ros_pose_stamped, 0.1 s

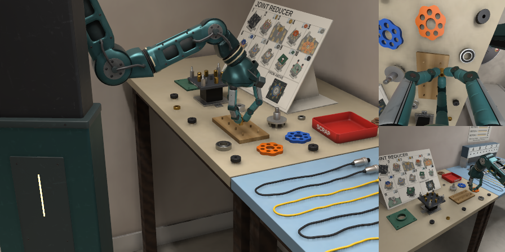R 216 -413 916, 0 -1 -100, -7 100 -1, 9, tips 0 -13 152, 12 7 152, -11 6 153. Base. Camera -1222 -441 1477, 92 11 -38, 10 -99 -3
pose: {position: {x: 0.2165, y: -0.4130, z: 0.9162}, orientation: {x: -0.035, y: 0.999, z: -0.004, w: 0.001}}
gripper: {position: 0.0093}
thumb: {thumb_x: 0.0000, thumb_y: -0.0130, thumb_z: 0.1523}
index: {index_x: 0.0116, index_y: 0.0067, index_z: 0.1520}
middle: {middle_x: -0.0108, middle_y: 0.0062, middle_z: 0.1528}
base: {forward: 0.0000, left: 0.0000, turn_left: 0.000}

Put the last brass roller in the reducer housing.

pose: {position: {x: 0.2539, y: -0.3977, z: 0.9321}, orientation: {x: 0.022, y: 1.000, z: 0.000, w: -0.002}}
gripper: {position: 0.0000}
thumb: {thumb_x: 0.0000, thumb_y: -0.0099, thumb_z: 0.1509}
index: {index_x: 0.0080, index_y: 0.0049, index_z: 0.1508}
middle: {middle_x: -0.0064, middle_y: 0.0036, middle_z: 0.1505}
base: {forward: 0.0003, left: 0.0000, turn_left: 0.000}
